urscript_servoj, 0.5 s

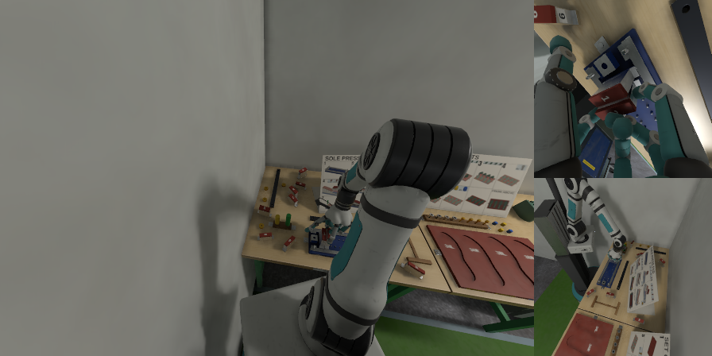R joints 35 17 127 -1 54 76, 332 -190 872, -26 16 -95, -36 -93 -6, 80, tips 0 -107 138, 33 -8 148, -9 -12 117, 13 -18 91, -35 -16 148. Torso joints 623. Base. Camera 22 167 1574, 70 -16 -69, -23 -97 0
servoj([0.6043, 0.2916, 2.2241, -0.0142, 0.9346, 1.3321])
rq_move(126)
set_thumb([0.000, -0.107, 0.138])
set_index([0.033, -0.008, 0.148])
set_middle([-0.009, -0.012, 0.117])
set_ring([0.013, -0.018, 0.091])
set_little([-0.035, -0.016, 0.148])
set_torso([0.623])
set_base([0.000, 0.000, 0.0000])

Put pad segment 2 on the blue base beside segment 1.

servoj([0.6031, 0.2934, 2.2232, -0.0133, 0.9336, 1.3322])
rq_move(124)
set_thumb([0.000, -0.107, 0.139])
set_index([0.019, -0.008, 0.143])
set_middle([-0.010, -0.014, 0.113])
set_ring([0.012, -0.017, 0.093])
set_little([-0.020, -0.013, 0.143])
set_base([0.000, 0.000, -0.0001])
